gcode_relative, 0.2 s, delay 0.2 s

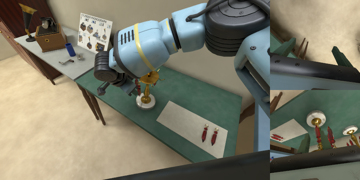R 523 -53 191, 25 -42 -87, 85 53 0, 31. L 399 421 328, 0 0 -100, 0 100 0, 110. Base. Camera 176 -11 585, 66 -10 -75, -15 -99 0

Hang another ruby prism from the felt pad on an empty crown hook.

T1 G91 G1 X-32.4 Y-27.6 Z0.1 A4.7 B3.0 C1.5 S31.1
